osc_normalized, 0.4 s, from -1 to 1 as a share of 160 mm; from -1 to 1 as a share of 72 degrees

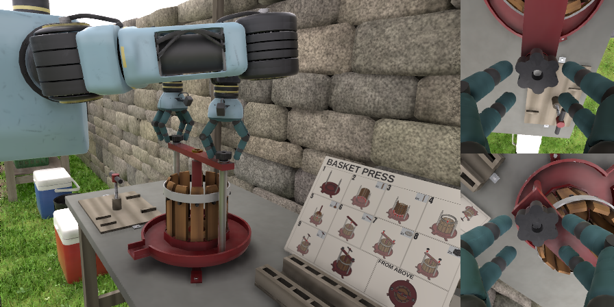R 437 -80 306, 0 0 -100, -75 66 0, 47, tips 18 -32 131, 19 32 131, -19 31 131, -19 -31 131. L 423 179 305, 0 0 -100, -99 -12 0, 47, tips 18 31 131, 19 -31 131, -19 -31 131, -19 31 131. Base. Camera -33 -768 493, 56 80 -22, 82 -57 3

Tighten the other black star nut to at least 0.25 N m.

[-0.094, 0.005, -0.001, 0.000, 0.001, 0.673, 0.16, 0.000, 0.000, 0.000, 0.000, 0.000, 0.000, 0.000, 0.000, 0.000, 0.000, 0.000, 0.000, -0.062, -0.065, -0.004, 0.001, 0.000, 0.674, 0.16, 0.000, 0.000, 0.000, 0.000, 0.000, 0.000, 0.000, 0.000, 0.000, 0.000, 0.000, 0.000, 0.000, 0.000, 0.000]
